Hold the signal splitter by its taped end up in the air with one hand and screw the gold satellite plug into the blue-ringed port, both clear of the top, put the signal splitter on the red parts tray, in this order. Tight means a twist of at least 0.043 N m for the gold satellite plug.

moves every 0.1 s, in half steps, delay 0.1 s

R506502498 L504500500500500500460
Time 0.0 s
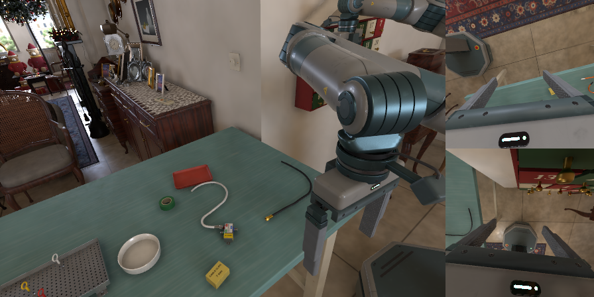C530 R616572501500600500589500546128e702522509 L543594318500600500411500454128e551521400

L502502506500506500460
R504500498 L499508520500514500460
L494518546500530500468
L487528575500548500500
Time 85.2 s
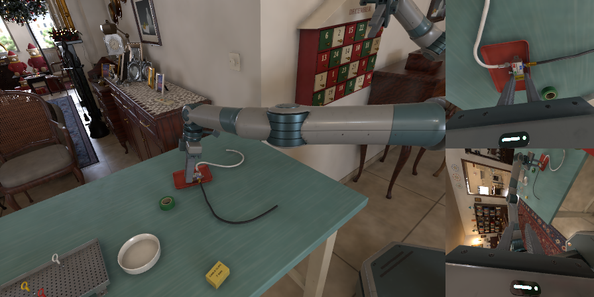C530 R631528486442539428528592527030e738556529 L453638433476597492530500405024e538562383

hold
hold
L510500496500500500510
L510500496500500500509
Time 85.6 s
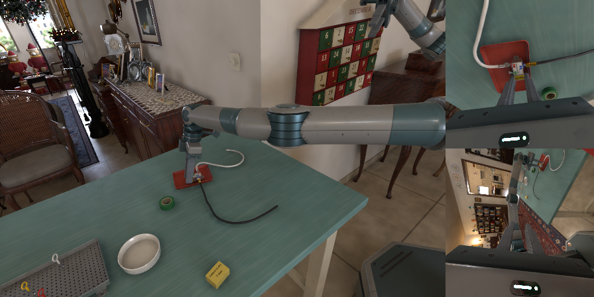C530 R631528486442539428528592527030e738556529 L453639432476597492530499405035e538562383

hold
hold
L510492498
L510488498
L514478497500500502527
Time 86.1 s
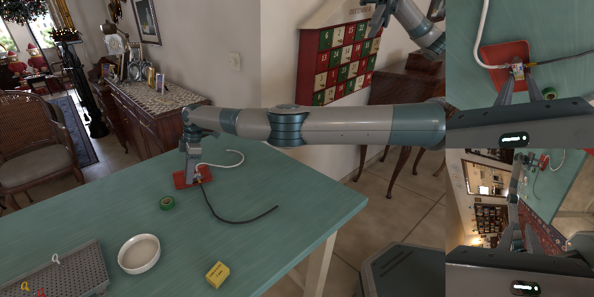C530 R631528486442539428528592527030e738556529 L453639432476597492530499405033e538562383

L518466499
L520446499
L522428501
L520414503
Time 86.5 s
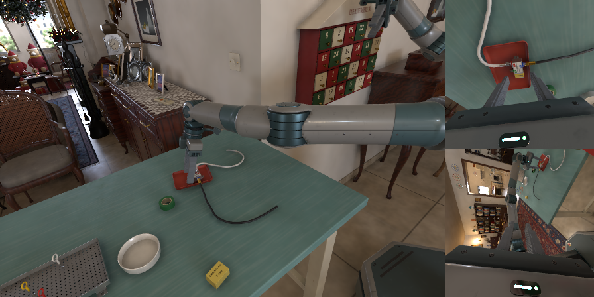C530 R631528486442539428528592527030e738556529 L454632433475597492530500405060e538558380

L518406501
L514402499
L512404498
L510416498
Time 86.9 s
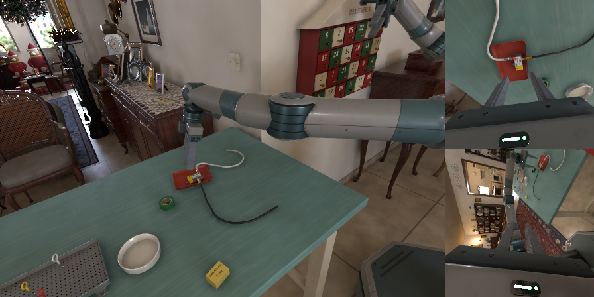C530 R631528486442539428528592527030e738556529 L456616433475597492530500405060e538551379

L510436498
L508458498
hold
L508492496
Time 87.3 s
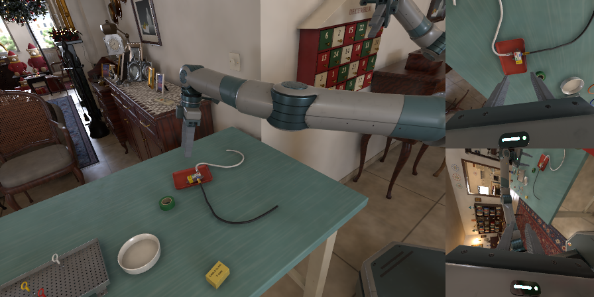C530 R631528486442539428528592527030e738556529 L456606434475597492530500404060e539547381

hold
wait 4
L508500498
L506500498
hold
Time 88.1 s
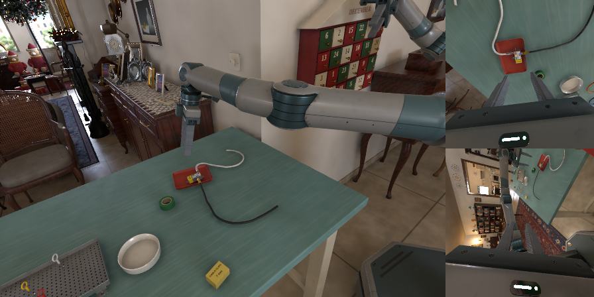C530 R631528486442539428528592527030e738556529 L456606433475597492530500405060e539547381

hold
hold
hold
hold
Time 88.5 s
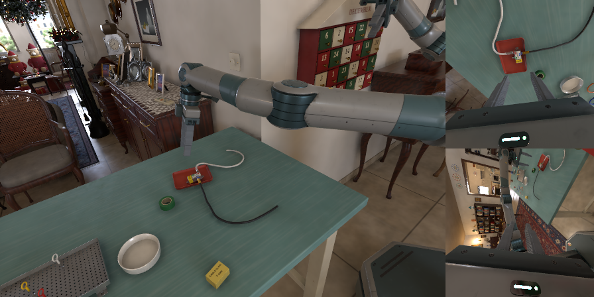C530 R631528486442539428528592527030e738556529 L456606434475597492530500405060e539547381

hold
hold
hold
hold
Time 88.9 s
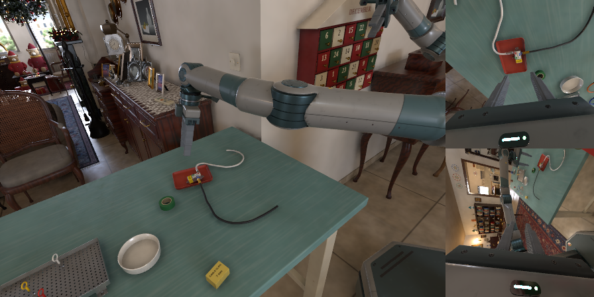C530 R631528486442539428528592527030e738556529 L456606434475597492530500405060e539547381

done
